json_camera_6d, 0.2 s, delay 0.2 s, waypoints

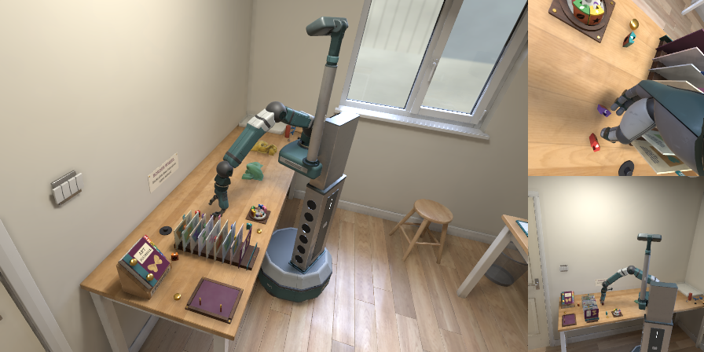R -248 158 1373, -66 45 61, 47 87 -13, 38, tips 15 20 125, 21 73 125, 4 73 125. Base. Camera 967, 9 -84 -53
{"arm": {"position": [-0.248, 0.158, 1.373], "rotation": [0.587, -0.203, 0.784, 0.475, 0.870, -0.130], "gripper": 0.038, "thumb": [0.015, 0.020, 0.125], "index": [0.021, 0.073, 0.125], "middle": [0.004, 0.073, 0.125]}, "base": [0.000, 0.000, 0.000]}

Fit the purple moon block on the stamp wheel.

{"arm": {"position": [-0.249, 0.162, 1.375], "rotation": [0.586, -0.201, 0.785, 0.474, 0.871, -0.131], "gripper": 0.038, "thumb": [0.015, 0.020, 0.125], "index": [0.021, 0.073, 0.125], "middle": [0.004, 0.073, 0.125]}, "base": [0.000, 0.000, 0.001]}
